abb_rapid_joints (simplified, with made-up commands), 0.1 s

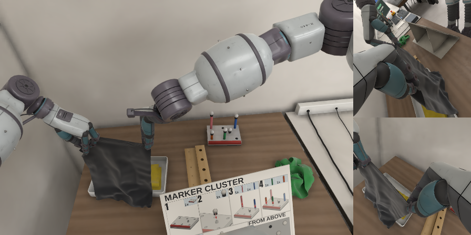R joints 117 10 -108 106 62 -64 111, 607 239 329, -11 25 -96, 99 3 -11, 0, tips 19 47 154, 26 61 154, 6 59 154. L joints 95 68 -82 85 124 -83 -96, 649 439 326, 13 -4 -99, 30 95 0, 0, tips 18 -51 153, 33 -61 155, 7 -67 157. Torso joints 530. Base. Camera 28 240 931, 73 -14 -66, -24 -97 -6
T_ROB_R: MoveAbsJ [117.5,10.3,-107.8,106.4,62.0,-63.6,110.8], v10, fine, tool0;
T_ROB_R: g_MoveTo 0.0;
T_ROB_R: Set_thumb [18.7,47.3,154.0];
T_ROB_R: Set_index [25.9,61.5,154.2];
T_ROB_R: Set_middle [6.2,59.4,153.9];
T_ROB_L: MoveAbsJ [95.4,68.4,-81.8,85.1,123.9,-83.4,-96.4], v10, fine, tool0;
T_ROB_L: g_MoveTo 0.0;
T_ROB_L: Set_thumb [17.5,-51.2,153.0];
T_ROB_L: Set_index [32.8,-61.4,154.7];
T_ROB_L: Set_middle [6.5,-66.6,156.6];
Set_torso [530.0];
Set_base [0.0,0.0,0.0];

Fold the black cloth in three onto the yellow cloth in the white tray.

T_ROB_R: MoveAbsJ [116.7,11.0,-108.1,104.6,62.0,-62.5,108.7], v100, fine, tool0;
T_ROB_R: Set_thumb [24.0,74.8,143.5];
T_ROB_R: Set_index [28.9,44.4,146.7];
T_ROB_R: Set_middle [7.0,52.6,149.9];
T_ROB_L: MoveAbsJ [95.4,66.0,-81.9,82.4,123.3,-83.2,-96.7], v150, fine, tool0;
T_ROB_L: Set_thumb [24.0,-74.8,143.6];
T_ROB_L: Set_index [28.7,-45.9,148.1];
T_ROB_L: Set_middle [6.8,-54.4,150.6];
